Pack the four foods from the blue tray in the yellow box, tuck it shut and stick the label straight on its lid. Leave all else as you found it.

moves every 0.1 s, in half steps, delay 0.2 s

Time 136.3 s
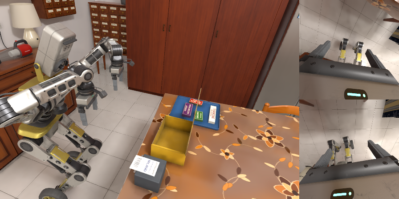C533 R434638418500600500487500401110e384596367 L455638496500600500488500401110e428595562

hold
R500496500 L500496500
R500488500e500488500 L500488500e500488500
R500476500e500474500 L500476500e500474500
R500464500e500462500 L500466500e500464500
R500456500e500458500 L500456500e500458500
R500448500e501454502 L500446500e499454498
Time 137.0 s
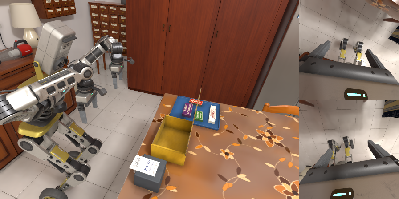C533 R434633418500600500487500401110e384591367 L455633496500600500488500401110e428590562

R500448500e501456502 L500448500e499454498
R500454500e500458500 L500456500e500458500
R500460500e500458500 L500460500e500458500
R500460500e500458500 L500460500e500458500
R500458500e500458500 L500458500e500458500
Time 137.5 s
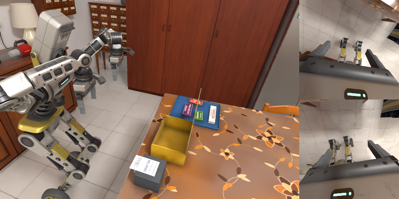C533 R434620418500600500487500401110e384579368 L455620496500600500488500401110e428578562

R500458500e500458500 L500458500e500458500
R500458500e500458500 L500458500e500458500
R500460500e500458500 L500460500e500458500
R500460500e500460500 L500460500e500458500
R500460500e500460500 L500460500e500460500
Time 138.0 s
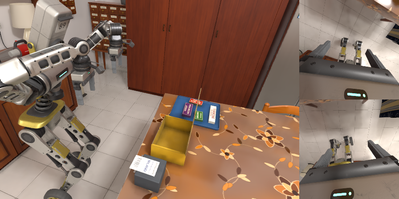C533 R434608418500600500487500401110e384568368 L455608496500600500488500401110e428567562

R500460500e500460500 L500460500e500460500
R500462500e500460500 L500462500e500460500
R500462500e500460500 L500462500e500460500
R500466500e499462498 L500466500e502462501
R500476500e501466498 L500474500e503466503
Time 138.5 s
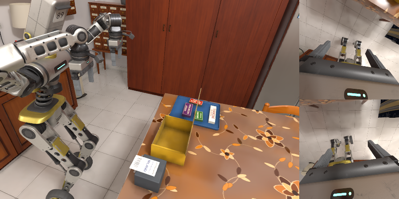C533 R434598418500600500487500401110e384557368 L455597496500600500488500401110e428556562

R500488500 L500488500
hold
R500500500
hold
hold
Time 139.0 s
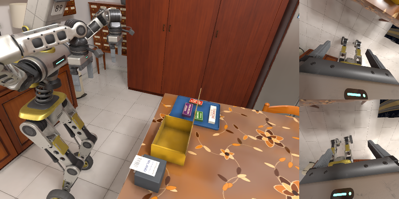C533 R434595418500600500487500401110e384552367 L455594496500600500488500401110e429552562

R478502520511512510496 L473502491491488513500
R456506545525524523485 L443506480482476527500
R437506566538536534500 L417506474474464542500
R431502582546544542485e489518482 L401502468466456550500e488528551
R432494588549548545500e487520481 L401496470463452555500e482534565
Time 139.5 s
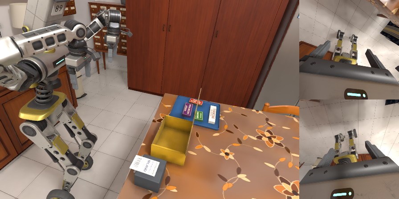C533 R426596426487598518471513405095e384555365 L444595492483598487505487401110e429555566

R442486587550548547484e486528477 L409488476461452558500e475544571
R457478582551550546500e485536473 L423478481461450558500e467552573
R473470577551550546485e483540474 L438470483462450560500e463556574
R487458570551550546500e483540475 L457458486461452558500e458556569
R505450559551550546489e482540478 L477450490461452558500e453556564
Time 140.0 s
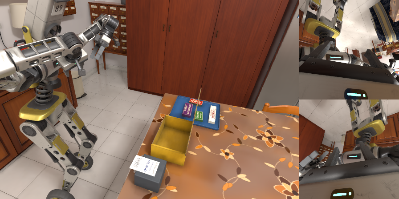C533 R413591449471568568425527440049e380562359 L422591486455567441559473424110e421566585

R523442548551550546500 L497442490463452557500
R539434537551548546496 L518434489463452557500
R557424527549548545500 L540426487463452555500
R572418514549550545500 L560420484463450555500
R585416500549550545500 L577416486463450555500
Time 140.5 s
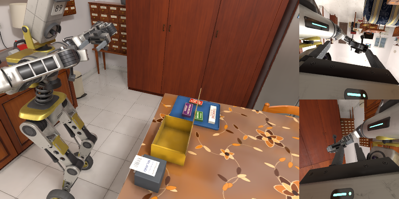C533 R420574461491518598401504490034e376572355 L423575483468518407594495467110e410579598

R593418486551550545500e501516496 L593418492463452555500
R600426472551550545500e505518497 L604426504461452556500
R598438462548546541500 L603438514464454553500
R569462465533534531500 L575462518475466538500
R537484474519520518500 L543482514485480521500
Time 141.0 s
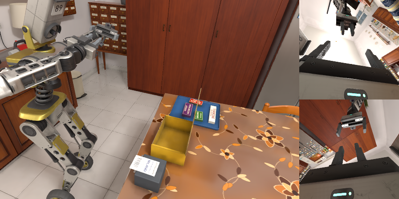C533 R445554457537478590412459526034e378577353 L448554482514478403591541504110e410583599

R520490482513512509500 L526490512491488513500
R521492484511510510500 L523492510493490512500
R523492484511510510500 L525492510492488510500
R521494486511510510500 L525494508492488510500
R521496486511510510500e532564504 L523494508493490512500
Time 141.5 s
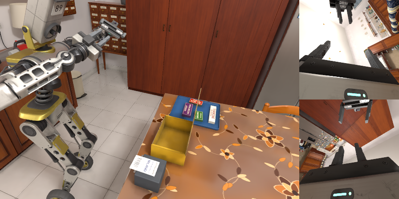C533 R453551451552472581423444530034e380585352 L457551486531472409583555511110e411587599

R520494482511510510500e531564506 L523494510491490513500e502502499
R522492480511512510500e525550508 L526492512491490513500e512522497
R538492463519522518500e526552512 L546494527483480523500e516538492
R560496439533534531500e519536509 L577502548475466540500e518548489
R573504415543542538500e533564522 L590506565467456548500e516538490
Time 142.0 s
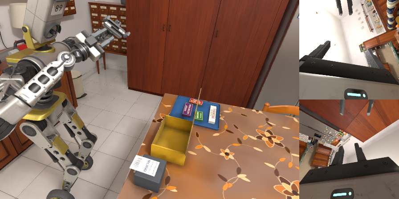C533 R460550445565471570434432532034e388600354 L465550490546470416572567515110e414592598

R567516402548548541500e536568526 L590518576464452553500e514526492
R561538393551550545500e527550524 L584534585463452555500
R548546392551550545500 L573548590463452555500
R535562396551550546500 L558562594463450557500
R519576400550550547500 L543576594463450557500
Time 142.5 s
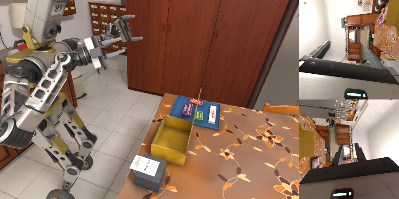C533 R477557419596482523478403514034e394612359 L488556511587482454525596509110e416599596

R503586408550550547500 L526584590463450557500
R486592417550550547500 L508592587463450557500
R471598429550548547500 L490598579463450557500
R456604441550548547500 L473602569463448557500
R441606456550548547500e502498501 L456604559463450557500e501492498
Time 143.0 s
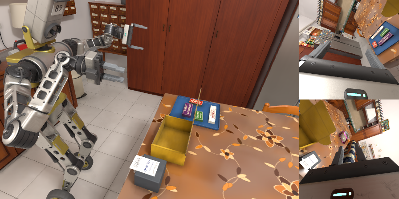C533 R476580395595525479517407468034e396614361 L493580534597525497475593474110e417600595

R430602471548548547500e493476487 L440602547463450557500e498492499
R418596486548548547500e482456480 L425596536463450557500e501496498
R410590503550548549500e467430469 L412590521463450557500e496488501
R405580517550550549500e458418467 L402580505463452557500e494472508
R398570531550550547500e465430478 L393568493463452557500e490466509
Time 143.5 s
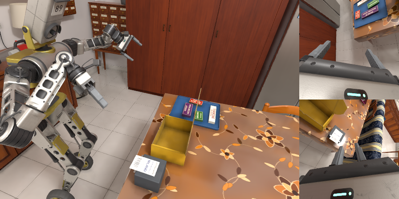C533 R456606388559573466525443422034e392606357 L476606546566573519457557430110e417598596

R403556542547546544500e476456488 L398556483467454554500
R422538543538536535500e486472493 L416538479472462544500e487472505
R449522534527524524500e491482496 L443522480481476530500e487470505
R476510519514512513500e494492500 L472508489491488515500
hold
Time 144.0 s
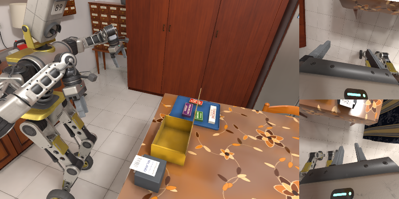C533 R434619397520596482504481402034e385595353 L452619542523596512472519406110e413591598

hold
hold
R501500502 B503500496
B511500485
B520500472
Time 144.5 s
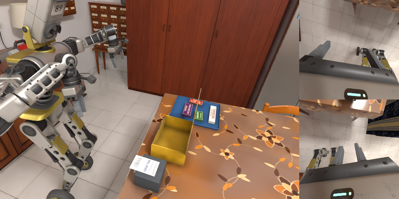C533 R434619398517597484503483402034e385594353 L452619541521597512472517405110e414591597

R503502497 L505502496 B522499469
B514499481
R498498501 L496498501 B508500494
B512500501
B524500501
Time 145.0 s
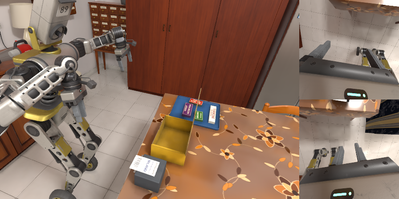C533 R436620390516597483496483402034e384594350 L465619532522597510465517408110e431591591

B536500501
B547500500
B555500500
B561500500
R502502499 B564500500
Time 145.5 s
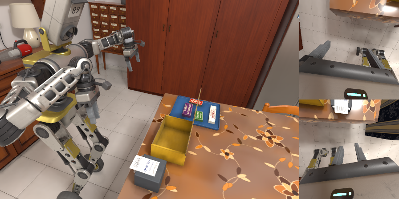C533 R456619387516597482496483402034e404594346 L484619529522597510466517408110e451591587

B565500500
B563500500
B560500501
B554500501
B547500500
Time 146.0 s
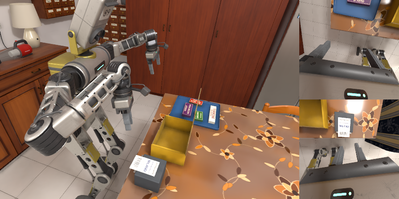C533 R490619380516597483496483402034e438594339 L518619522522597510466517408110e485591580

B537500500
B526500500
B514500500
B507500496
B512500483
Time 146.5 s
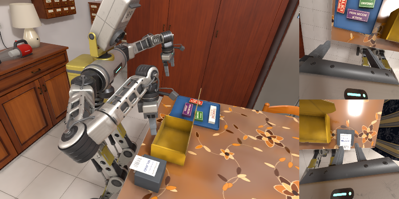C533 R508620376516597483496483402034e456594335 L536620518521597510466517408110e503591577

B523500466
L507502495 B531499456
R503502497 B530499459
B520499473
hold
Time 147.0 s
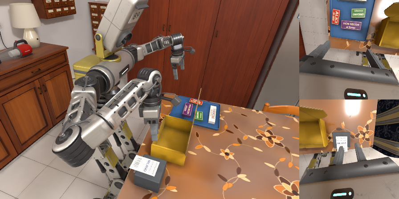C533 R509620366514597481485483403034e452594331 L553620503523597508455517412110e527591565

R497498504 L496500504
hold
L500500500
hold
hold
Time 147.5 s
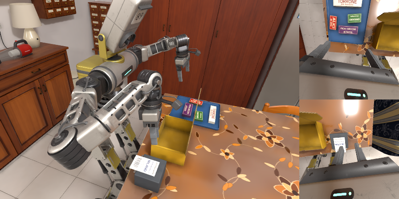C533 R508619364513597481483483403034e452594330 L555620501523597507454517413110e530591563

hold
E505507
E519528
E537556
E549575
E548573
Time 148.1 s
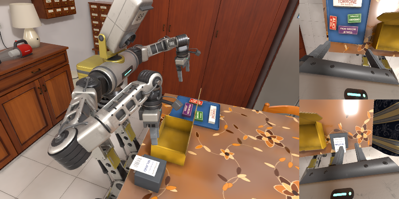C533 R508619364513597481483483403034e452594330 L555619501523597507454517413110e530591563

E533550
hold
hold
hold
hold
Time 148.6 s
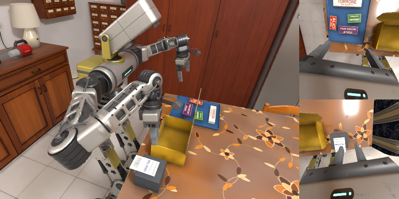C533 R508619364513597481483483403034e452594330 L555619501523597507454517413110e530591563

hold
hold
L510514508500512502500
L520528516501524504500
L531544526499536506500
L538552530499544506500
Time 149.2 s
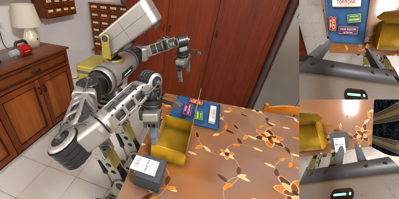C533 R508619364513597481483483403034e452594330 L557622502522597506446517418110e528592565

L541556534501548506500
L541556534502548508500
L541558534502550508500
L541556534502550508500
L541556536503550505500
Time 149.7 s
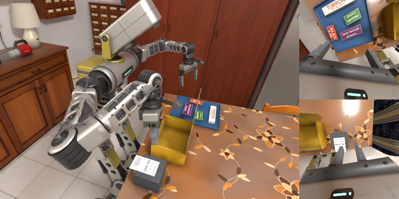C533 R508619364513597481483483403034e452594330 L568637511515599498415512449110e520596571

L541556534503550505500
L539556534503548505500
L539556534506548507500
L541556536505550505500
L541556536505550505500
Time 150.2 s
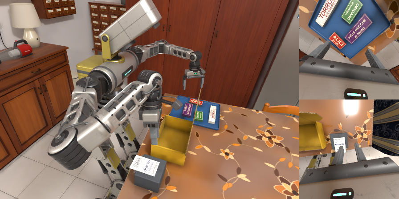C533 R508619364513597481483483403034e452594330 L579653521507600496401506492110e521599571

L540556538507550504500
L539554536507548504500
L533546529505540503500e524508480
L525534521502530501500
L513516511502516500500
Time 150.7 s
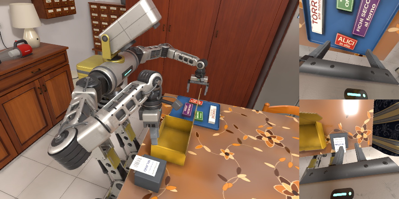C533 R508619364513597481483483403034e452594330 L589668530500600499406500535110e527603566

hold
hold
hold
L502522501
L502546501
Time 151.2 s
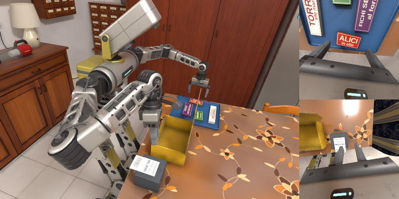C533 R508619364513597481483483403034e452594330 L591670532500600500409500542110e528603565

L503570503
L505580503
L502564501
L500538502500500500500
L500516502
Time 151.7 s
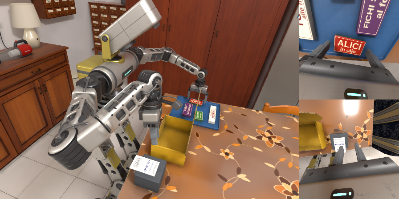C533 R508619364513597481483483403034e452594330 L592686532500600500409500541110e530609562

hold
hold
L500498500500500500496
hold
L500500500500500500496
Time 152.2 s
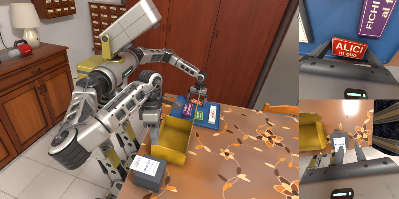C533 R508619364513597481483483403034e452594330 L592689532500600500409500541107e530610561

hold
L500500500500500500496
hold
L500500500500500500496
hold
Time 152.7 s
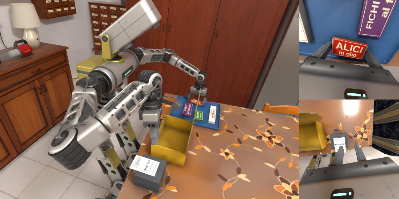C533 R508619364513597481483483403034e452594330 L592688532500600500409500541099e530610561

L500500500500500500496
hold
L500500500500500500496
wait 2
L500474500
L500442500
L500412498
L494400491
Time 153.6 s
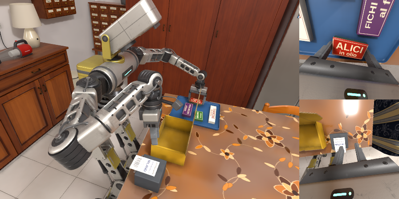C533 R508619364513597481483483403034e452594330 L592683532500600500409500541095e529608563

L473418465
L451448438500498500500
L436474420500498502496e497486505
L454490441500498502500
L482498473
